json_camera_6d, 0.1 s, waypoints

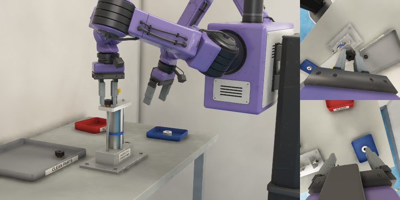R 19 -4 1910, -31 88 37, 57 -14 81, 94. L -133 3 1580, -2 98 19, -96 3 -26, 26. Base. Camera 1348, 3 -98 -19
{"right": {"position": [0.019, -0.004, 1.910], "rotation": [-0.764, -0.459, 0.452, 0.567, -0.143, 0.811], "gripper": 0.094}, "left": {"position": [-0.133, 0.003, 1.580], "rotation": [0.262, 0.191, -0.946, -0.965, 0.030, -0.261], "gripper": 0.026}, "base": [0.000, 0.000, 0.000]}

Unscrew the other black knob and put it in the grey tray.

{"right": {"position": [0.019, -0.004, 1.910], "rotation": [-0.764, -0.459, 0.452, 0.566, -0.144, 0.811], "gripper": 0.094}, "left": {"position": [-0.133, 0.004, 1.579], "rotation": [0.901, 0.106, -0.421, -0.433, 0.160, -0.887], "gripper": 0.000}, "base": [0.000, 0.000, 0.000]}
